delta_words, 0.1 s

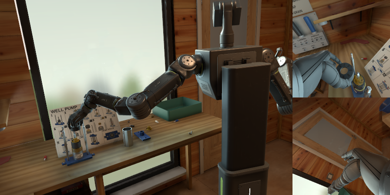R 744 194 1547, -78 -12 61, 59 16 79, 81, tips 13 -10 103, 18 89 104, 3 90 105, -11 90 102, -24 88 86. L -419 433 1136, -27 90 35, 78 -1 63, 31, tips 13 -9 105, 13 -68 106, 6 -38 53, -9 -36 47, -18 -35 43. Base. Camera 656, -2 26 97, 100 8 0

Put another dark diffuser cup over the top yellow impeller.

R right 0 L left 11 down 5 away 16 close 15t501487499i501513499m500500501r500500500l500500500 B500500500
